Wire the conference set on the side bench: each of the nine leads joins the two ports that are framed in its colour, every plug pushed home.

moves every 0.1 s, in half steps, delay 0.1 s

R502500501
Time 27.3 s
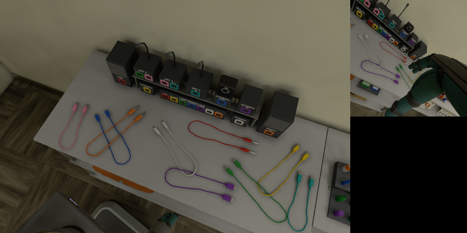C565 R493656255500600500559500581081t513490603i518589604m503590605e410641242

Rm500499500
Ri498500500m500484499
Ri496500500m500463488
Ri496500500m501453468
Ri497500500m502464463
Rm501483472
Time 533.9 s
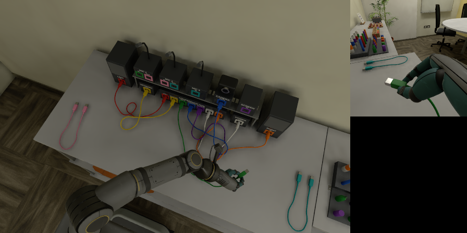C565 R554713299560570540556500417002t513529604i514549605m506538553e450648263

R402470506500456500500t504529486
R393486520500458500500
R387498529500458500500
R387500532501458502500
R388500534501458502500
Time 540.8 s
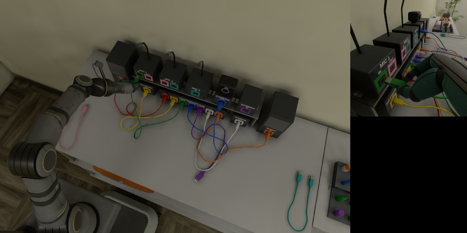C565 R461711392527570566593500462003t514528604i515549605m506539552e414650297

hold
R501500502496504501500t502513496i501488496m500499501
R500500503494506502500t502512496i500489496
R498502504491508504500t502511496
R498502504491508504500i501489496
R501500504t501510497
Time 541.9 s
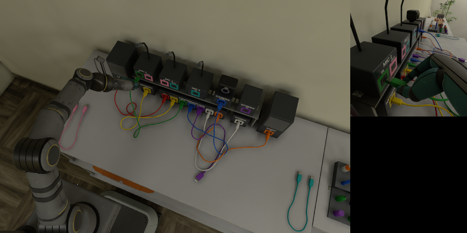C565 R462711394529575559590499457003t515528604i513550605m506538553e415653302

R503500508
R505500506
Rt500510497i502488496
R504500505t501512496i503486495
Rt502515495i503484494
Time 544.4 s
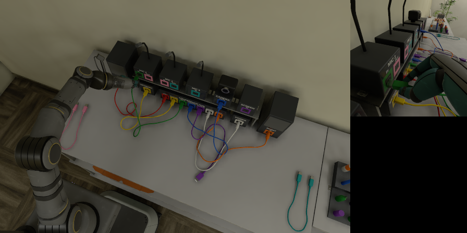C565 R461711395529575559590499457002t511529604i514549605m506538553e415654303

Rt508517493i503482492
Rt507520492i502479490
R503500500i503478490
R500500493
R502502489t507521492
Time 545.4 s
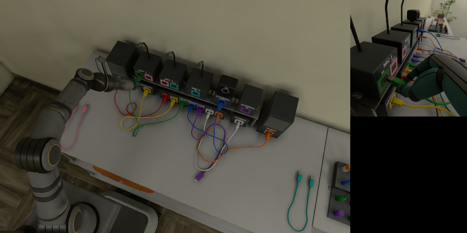C565 R462712394529575559590499457003t517529604i513550606m506538553e415653302

R505500506i502489496
Rt500512496i502486495
Rt501514495i503484493
Rt501516494i503482492
Rt502518493i504480491
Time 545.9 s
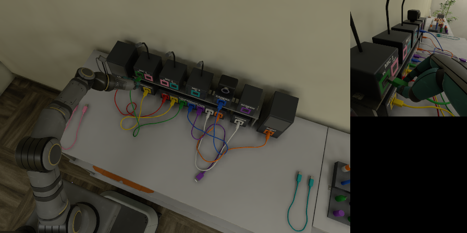C565 R463712394529575559590499457002t515529604i513550605m506538553e415653303

Rt501521491i504478490
R501500502
R499500496
R492498493t502520492
R486496498t502518493i503479491
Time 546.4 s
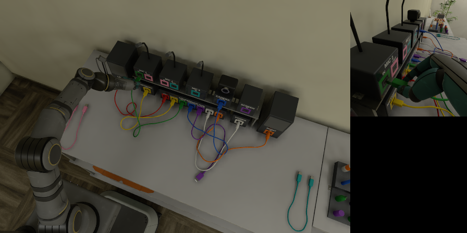C565 R462712394529575559590500457002t514529604i514550605m506538553e415653302

R484494505t501512496i501486494
R490496510t501508498i501490497
R499498508
R503500508
hold
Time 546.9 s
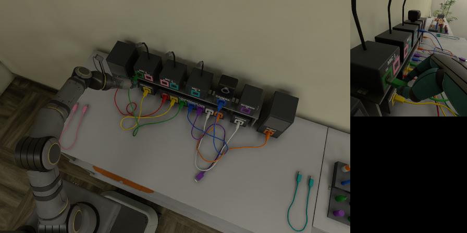C565 R460711395529575559590499457003t514528604i514550606m506538553e415654303

Rt501510497i501489496
R502500503t502513496i502487495
Rt503515495i503484494
Rt503517493i503482492
Rt503519492i503480491
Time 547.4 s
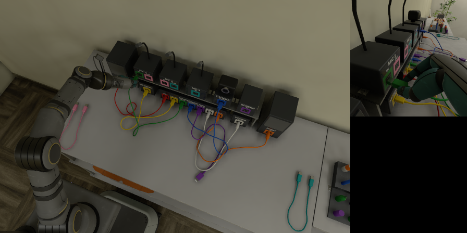C565 R460711395529575559590499457002t514528604i514549605m506538553e415654303

R502500503t503521491i503478489
R499500496i504479490
R496500488i503478490
R496500485t503519493i503480491
Rt502513496i501486495
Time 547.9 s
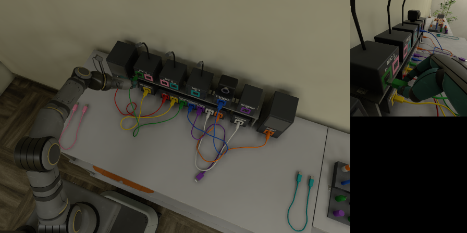C565 R460711394529575559590500457002t514529604i514549605m506538553e415653302

Rt501509498i501490497
Rt501509497
hold
hold
R503500498501496502500
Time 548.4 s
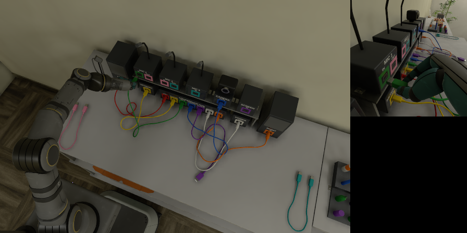C565 R460711394529575559590499457003t514528604i513550606m506538553e415652301

R508500497501492502500
R511498494501490502500
R512498496501490502500
R510498500501492502500
R508498504
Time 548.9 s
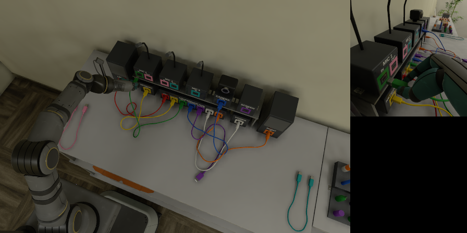C565 R461711393524575562593501463003t514528604i513550606m506538553e416651299

R506500505
R505500506
R504500509
R504498509
R503500508
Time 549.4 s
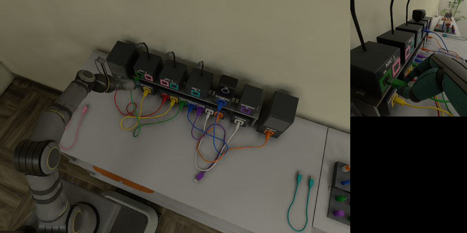C565 R462711395523575562593501464003t514528604i513550606m506538553e416652300

R505500506
hold
hold
Rt501511497i502488495
Rt502514496i503485494
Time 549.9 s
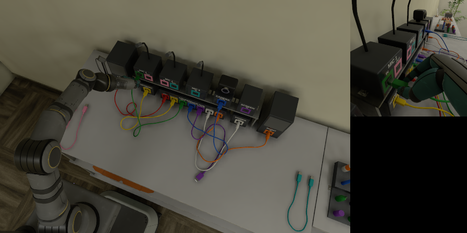C565 R462711395523575562593501464003t513528604i513549606m506538553e416652301

Rt502516495i503483493
Rt502519493i503482492
Rt503521492i504480491
R501500502501502504500t504525489i504476487
R501500504502504506500i502475486
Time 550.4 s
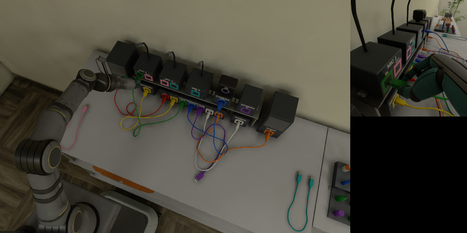C565 R462711395523575562593502463002t513528604i513549605m506538553e416652301

R501500504502506506500t503519493i503481492
R502500506501506504500t504520492i504481491
R502500509500508503500t504523490i503478489
R501502514500508500500t504525489i502475487
R502502513t505525489i505476488
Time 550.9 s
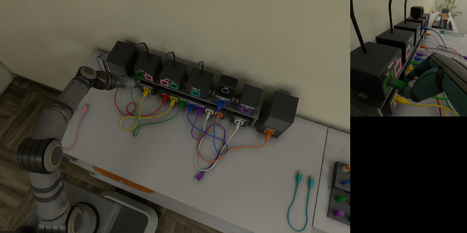C565 R462711396524575561591505458002t512528604i514549605m506538553e417653303

R504502515500504500500
R504502515
R505502514
hold
hold
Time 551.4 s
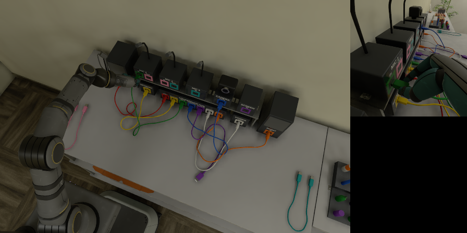C565 R463711397526575560590504456002t511529604i513549605m506538553e417655304

hold
R504502505t508524489
R503500500t506519493i504481492
Rt502507498i501493498
Rt499500500i500501500
Rt499499500i500501500
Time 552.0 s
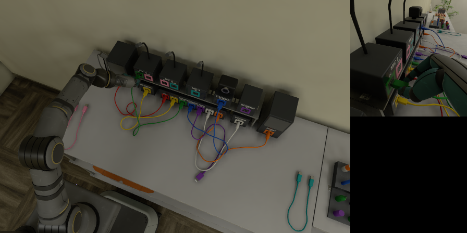C565 R463711397526575561590505456003t511528604i513549605m506538553e417654304

Rt500498500i500501500
Ri500502500
Rt501496500i500504500
Ri500504499
R502500499m500499502
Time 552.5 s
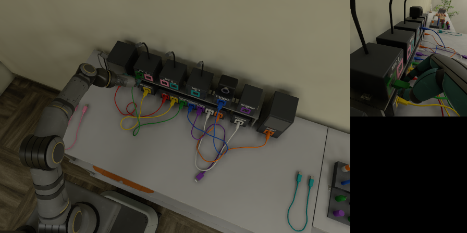C565 R463711397525575561590505457008t511524604i513554606m506538553e417654304

Rt501499500i500501500m500499506
Rm500498506
Rt501500500m500500506
Rm500500502
Rm499500502
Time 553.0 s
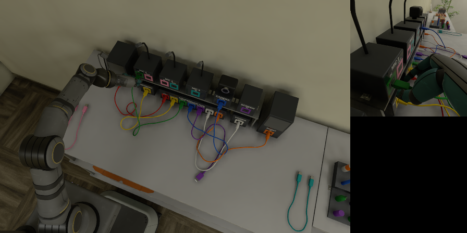C565 R463711397525575561590505457010t512523604i513555605m506536560e417654304

Rm499500502
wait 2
R499500496503498498500m500501501
R497502490504496495500e486490488
R495502484505496494500
R495502484505494494500
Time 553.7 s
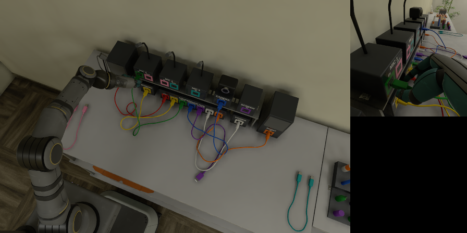C565 R462711396526574563591503458010t512523604i513555605m505537562e415653302

R496502485505494494500
R496504485505494494500
R497502490
R501502494500498497500
R502500499
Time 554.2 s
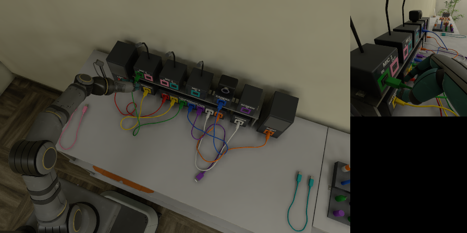C565 R461712393527570566592501462011t512523604i513555605m505537562e414651299

Rt501503500i500497500
Rt501505500i500495500
Ri500495500
Rt500504500i500495500
Rt500504500i501495500
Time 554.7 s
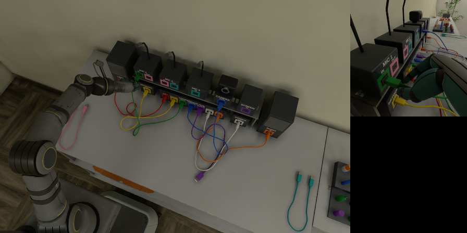C565 R461712393527571566592500462003t513528604i513550606m505537562e414651299

Rt500504500i501495500
Rt500504500i501494500
Rt500499500i501494499
Rt500503499i500495498
R501500502t501508497i501492496m500500498
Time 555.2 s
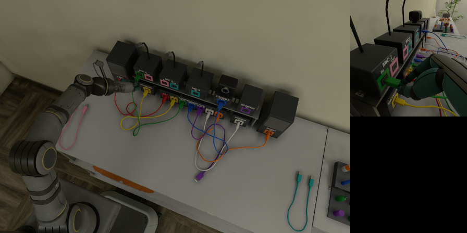C565 R461712393527571566592500462000t513529605i514545606m505537562e414651299

Rt501515495i502487494m500500497
Rt501512496i502489496
Rt500507498i501493498m500500497
hold
Rm500500497
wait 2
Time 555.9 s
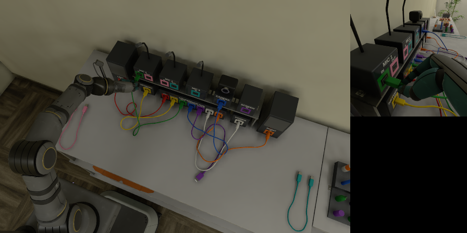C565 R461712393527571566592500462000t513530604i514545606m505537557e414651299

R504500505m500500498
R506500508
R507500510t501508498
R508500514t502509498i502491497m500500499
R508502517t502511497i502489496m500501498
R507502520t502512496i502488495
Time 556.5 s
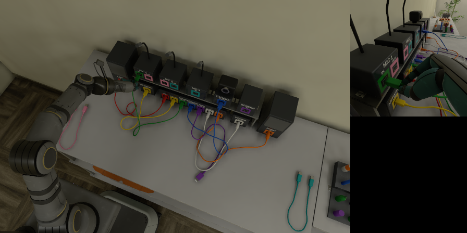C565 R462712394527571565592500462000t511531604i514546606m505537555e414652300

R507504522t503512496i503486495
R506504525t503513495i503484494
hold
hold
hold
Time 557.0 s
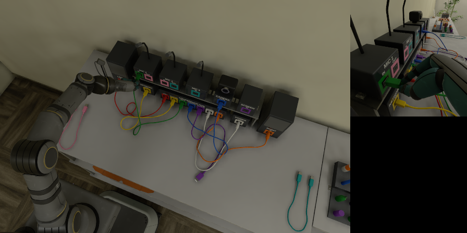C565 R462712394528571565592500461000t512532604i517545606m505538553e414653301

R504500522
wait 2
R505500526
R506502528
hold
Rt502514495
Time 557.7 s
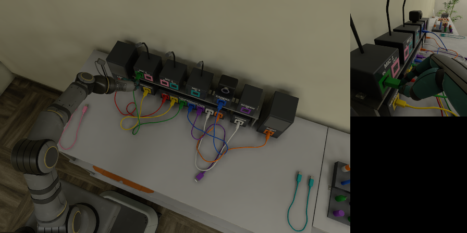C565 R463712394528571564592500460000t512531604i517544606m505538553e414653302

R504500522t502510497i499491496m500499502
R502498513t501501499i498501498m500500505
R500498507t500495500i497508500m500498507
R500498497t501494500i498509500m500499507
R501498494t501494500i498509500
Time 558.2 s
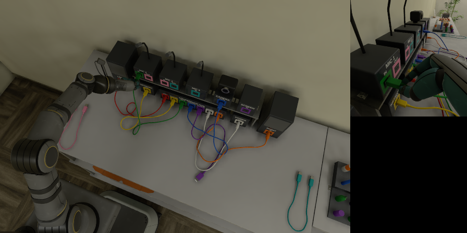C565 R462712395527571565592500462001t512529604i514548605m505536559e414652301

R502498493t501497500i498508500
R501500494i499503500
R499498496t500497500i500503500
R499492496t500495500i500503500
R498486491
